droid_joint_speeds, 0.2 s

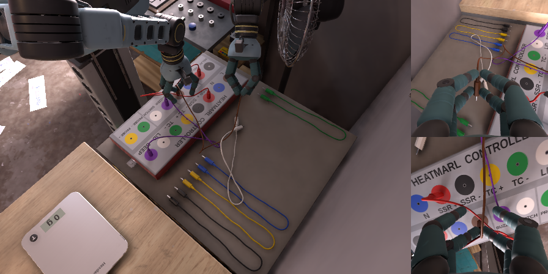R joints 117 2 -121 116 -79 56 34, 316 20 74, 7 -4 -100, -34 -94 2, 43, tips 19 -30 131, 19 30 131, -19 10 125, -19 -6 124. L joints 96 60 -106 120 -98 36 -96, 490 95 147, 39 -56 -73, -90 -42 -15, 0, tips 19 8 131, 19 -9 131, -19 -17 134, -19 6 130. Torso joints 732. Base. Camera 745 -328 751, -34 35 -87, 77 64 -4

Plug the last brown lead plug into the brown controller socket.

[0.03, 0.03, 0.03, 0.02, 0.03, 0.03, -0.02, 0.61, 0.000, 0.000, 0.000, 0.000, 0.000, 0.000, 0.000, 0.000, 0.000, 0.000, 0.000, 0.000, 0.00, 0.00, 0.00, 0.00, 0.00, 0.00, 0.00, 1.00, 0.000, 0.000, 0.000, 0.000, 0.000, 0.000, 0.000, 0.000, 0.000, 0.000, 0.000, 0.000, -0.001, 0.000, 0.000, 0.00]
